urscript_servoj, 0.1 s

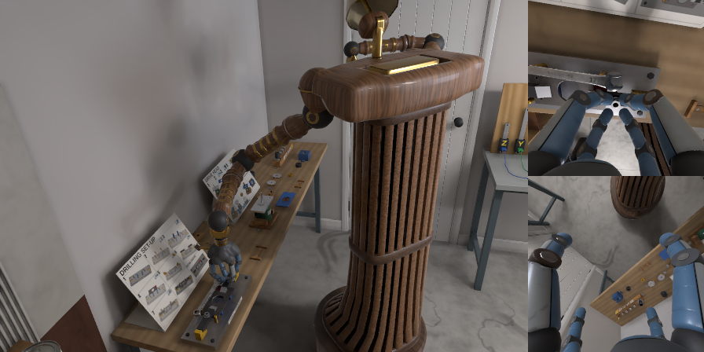R joints 62 104 -78 131 109 -90 25, 498 -230 531, 0 0 -100, 71 71 0, 195, tips 0 -110 179, 109 0 179, 0 109 179, -109 0 179. L joints 34 57 107 106 -53 -86 40, 42 731 89, 1 0 -100, 99 13 1, 23, tips 0 22 178, 21 0 178, 0 -21 179, -21 0 179. Torso joints 528. Base. Camera -1193 1048 1195, 82 -35 -46, -43 -90 -8
servoj([1.0889, 1.8187, -1.3551, 2.2852, 1.8967, -1.5698, 0.4373]) # right
rq_move(0) # right
set_thumb([0.000, -0.110, 0.179]) # right
set_index([0.109, 0.000, 0.179]) # right
set_middle([0.000, 0.109, 0.179]) # right
set_ring([-0.109, 0.000, 0.179]) # right
servoj([0.5985, 0.9937, 1.8689, 1.8531, -0.9292, -1.4966, 0.7067]) # left
rq_move(225) # left
set_thumb([0.000, 0.022, 0.178]) # left
set_index([0.021, 0.000, 0.178]) # left
set_middle([0.000, -0.021, 0.179]) # left
set_ring([-0.021, 0.000, 0.179]) # left
set_torso([0.528])
set_base([0.000, 0.000, 0.0000])

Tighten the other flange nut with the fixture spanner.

servoj([0.6332, 1.0893, 1.9298, 1.8532, -1.0031, -1.4067, 1.1128]) # left
set_middle([0.000, -0.022, 0.179]) # left
set_ring([-0.022, 0.000, 0.179]) # left
set_base([0.000, 0.000, 0.0001])
